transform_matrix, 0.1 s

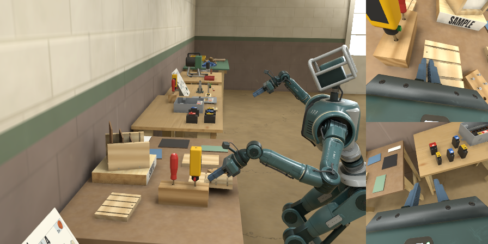R 427 -453 244, 81 6 -58, 7 -100 0, 36. L 550 540 74, 78 4 -62, 4 -100 -1, 6. Base. Camera 355 1960 680, 21 -94 -25, -98 -22 1
right matrix: 0.575 0.073 0.815 0.427 0.044 -0.997 0.058 -0.453 0.817 0.002 -0.577 0.244; gripper: 0.036
left matrix: 0.620 0.045 0.783 0.550 0.022 -0.999 0.039 0.540 0.784 -0.007 -0.620 0.074; gripper: 0.006
base: 0.000 0.000 0.000

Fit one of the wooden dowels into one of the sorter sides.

right matrix: 0.575 0.072 0.815 0.427 0.044 -0.997 0.058 -0.453 0.817 0.003 -0.576 0.244
left matrix: 0.620 0.046 0.783 0.548 0.025 -0.999 0.039 0.540 0.784 -0.004 -0.621 0.052; gripper: 0.000
